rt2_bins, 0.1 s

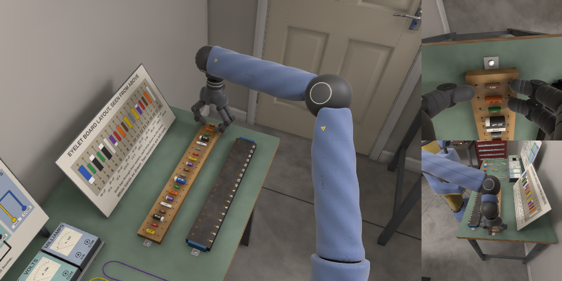R 668 -784 877, -1 21 -98, -100 9 3, 48, tips 0 -36 158, 15 35 160, -15 35 160. Base. Camera 232 147 1945, 28 -60 -75, -91 -42 0

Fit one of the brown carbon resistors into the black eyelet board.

0 128 128 128 128 128 128 181 128 130 129 128 126 128 128 126 128 128 128 128
